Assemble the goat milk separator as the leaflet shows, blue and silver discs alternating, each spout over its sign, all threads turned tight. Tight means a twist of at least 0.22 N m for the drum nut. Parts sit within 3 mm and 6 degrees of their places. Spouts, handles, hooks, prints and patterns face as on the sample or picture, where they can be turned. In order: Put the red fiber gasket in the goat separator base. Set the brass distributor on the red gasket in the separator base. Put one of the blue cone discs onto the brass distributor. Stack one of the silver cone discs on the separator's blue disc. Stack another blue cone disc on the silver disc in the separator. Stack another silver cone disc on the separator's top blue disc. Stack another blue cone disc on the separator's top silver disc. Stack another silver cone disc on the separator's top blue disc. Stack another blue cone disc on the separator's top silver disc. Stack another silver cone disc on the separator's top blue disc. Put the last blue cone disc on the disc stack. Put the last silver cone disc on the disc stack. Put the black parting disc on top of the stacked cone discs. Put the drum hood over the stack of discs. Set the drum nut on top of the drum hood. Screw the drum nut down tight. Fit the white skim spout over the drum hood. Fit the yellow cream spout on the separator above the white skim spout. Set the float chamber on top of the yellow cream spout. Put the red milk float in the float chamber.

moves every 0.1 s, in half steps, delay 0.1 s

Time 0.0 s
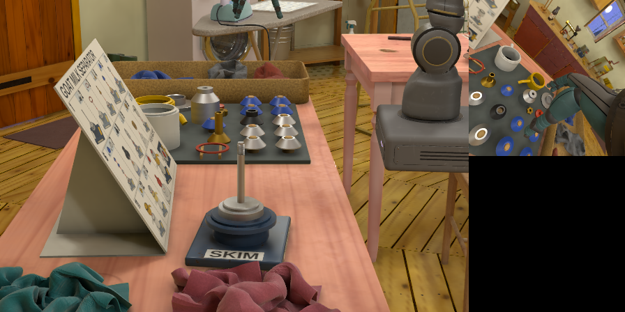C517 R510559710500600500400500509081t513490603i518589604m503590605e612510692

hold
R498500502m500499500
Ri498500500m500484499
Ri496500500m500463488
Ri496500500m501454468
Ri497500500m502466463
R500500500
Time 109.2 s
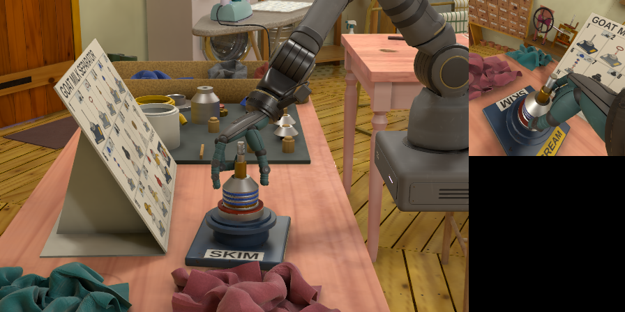C517 R499601544507591460402499480044t512501604i513577605m505537562e564522627

R496490636500532498500
R495498648500536498500
R496504651500538498500
R496506653502538500500
R498508651502538500500
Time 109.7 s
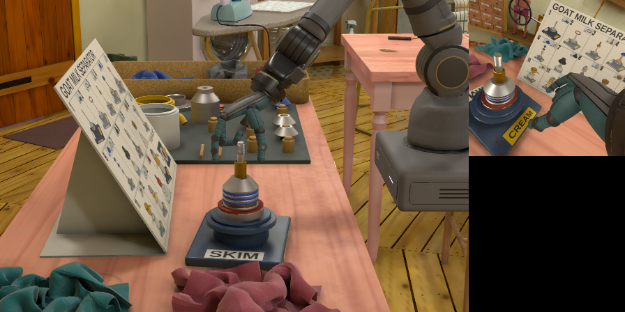C517 R498599567500591459400499499044t512501604i513577605m505537562e575515631

R500508651502538500500
R500508651500538498500
R500508651500536498500
R500508651500536498500
R502508649500536500500
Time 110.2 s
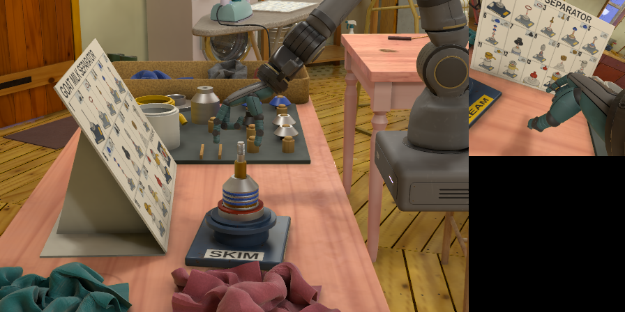C517 R497600597490591461403500525044t512501604i513577605m505537562e587512634

R503508649500538500500
R503508649500538500500
R504508652502538500500
R504508650502538500500
R506506650502538500500
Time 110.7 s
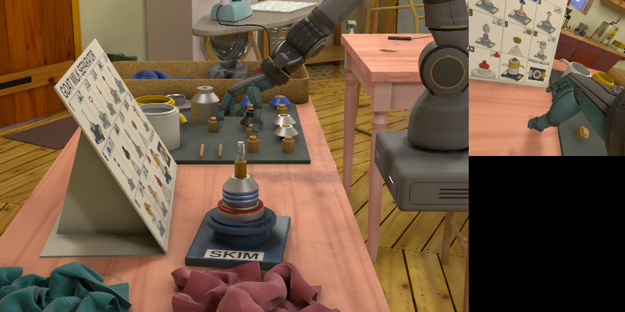C517 R498602626481591464412500548044t512501604i513577605m505537562e591511636

R506508650500538500500
R506508650500538500500
R506506650500538500500
R508506650502538500500
R508506650502538500500e478506534
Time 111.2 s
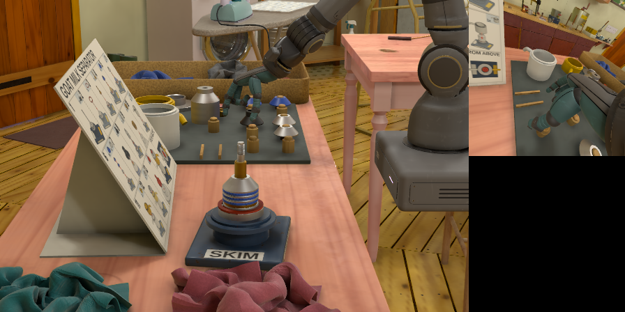C517 R499604655473591470427501568044t512501604i513577605m505537562e590511639

R510506650502538500500e475510537
R510506650502538500500e471512537
R511506648500538502500e459514523
R511506648500538500500e446516512
R511506648500538500500e437522507
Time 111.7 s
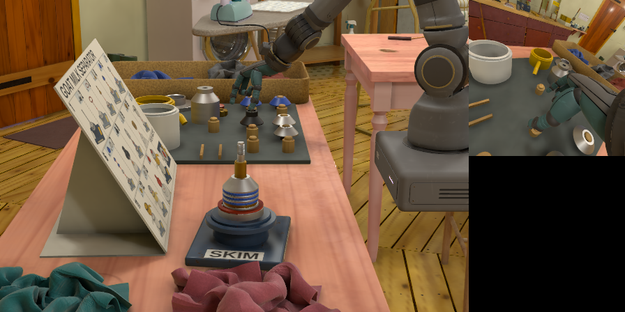C517 R500606685466591478447500585044t512501604i513577605m505537562e584513645

R513504649502538498500
R515506649502538498500
R515506649502538500500
R515506649502538500500
R515506647502538500500e408566513
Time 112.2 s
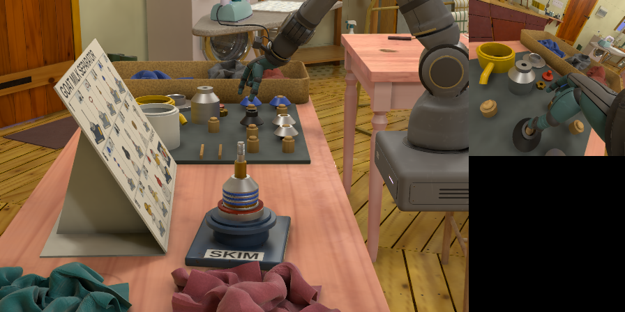C517 R503607714462591487470501595044t512501604i513577605m505537562e571519647

R514508637502536500500e412574516
R513510626500534500500e402594509
R515516609500528500500e386630493
R507510575502518500500e396632478
R497502540e430598476
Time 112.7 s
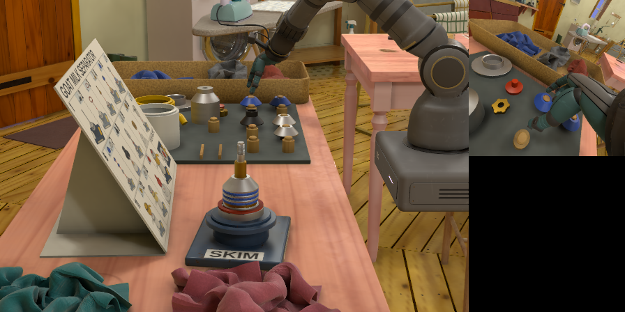C517 R507610743460592496495502600044t512501604i513577605m505537562e548540649

hold
R496496504
hold
hold
hold
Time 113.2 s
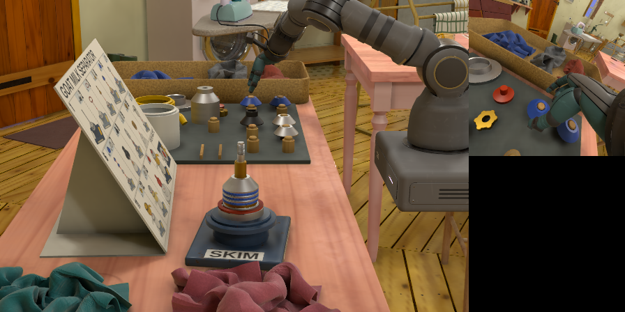C517 R506610746459591499497500600044t512501604i513577605m505537562e543547647

hold
hold
hold
R500500498
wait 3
R500500500
hold
hold
R500480500500494500500
R500456500500488500500
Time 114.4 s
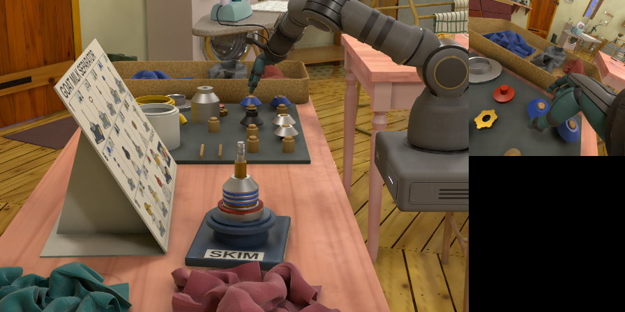C517 R506610746459591499497500600044t512501604i513577605m505537562e544547647

R502422502500478500500
R502402502500472500500
R502402502500472500500
R500418502500476500500
R500448500500484500500
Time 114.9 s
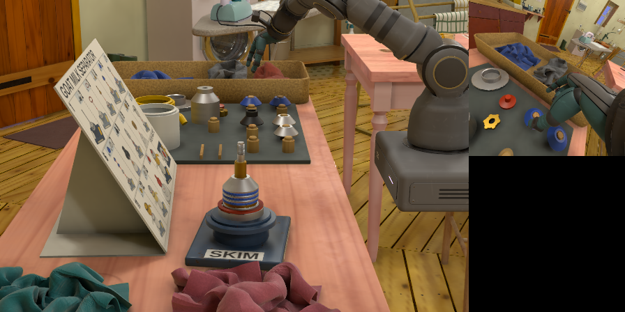C517 R506595746460591493482500598044t512501604i513577605m505537562e547540648

R500472502
hold
hold
R500498500
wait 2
R498500502502498500500
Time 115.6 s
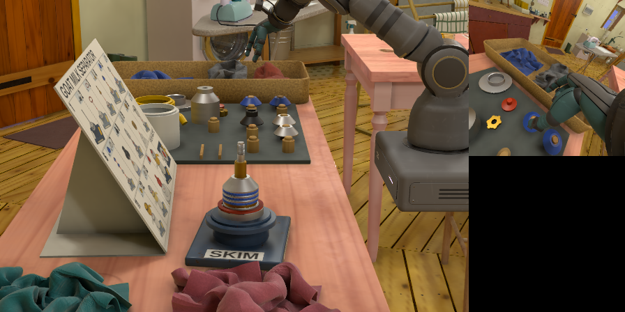C517 R506590746460591491477500597044t512501604i513577605m505537562e549538650

R495502505504496504500
R490502515509492507500
R485502524515490512500
R482500536522490515500e513492526
R481500544530492518500e520486533
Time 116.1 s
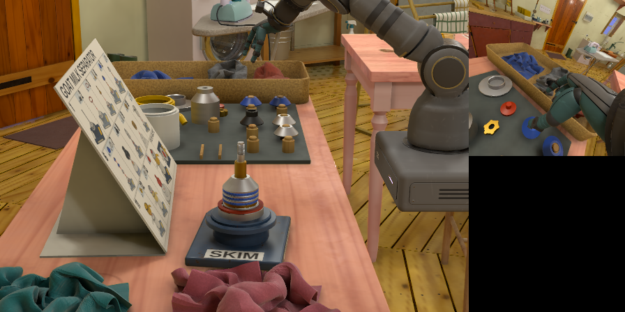C517 R505590749457590494473494596044t512501604i513577605m505537562e550538651

R485496555536496518500e528482538
R495494562539502515500e531482542
R506492567539510511500e537482543
R518494567536518504500e541480543
R531498560529524497500e545478542
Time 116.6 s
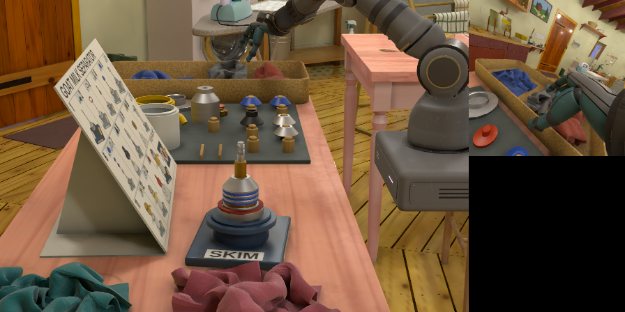C517 R503589761448584515475468591044t512501604i513577605m505537562e555535658

R539504549520528488500e550476538
R543512531506528481500e550474534
R539518509495524475500e553472528
R532520486481516476500e552474522
R520520464468506478500e552476518
